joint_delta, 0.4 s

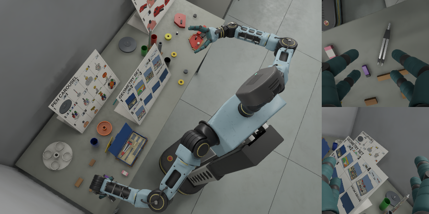R joints 48 71 -66 94 -6 48 139, 520 -197 393, 35 93 -8, 86 -29 41, 112, tips 19 -66 131, 19 66 131, -19 66 131, -19 -66 131. L joints -41 53 32 75 65 -76 -119, 190 631 101, -10 -4 -99, -6 100 -3, 48, tips 19 32 132, 19 -32 131, -19 -32 131, -19 32 131. Torso joints 938. Base. Camera 50 549 1560, 22 -28 -93, -62 -78 9

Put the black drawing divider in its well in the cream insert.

R500500500500500500500500 L515514461443491548377499i500500500m500500500r500500500 B500500500
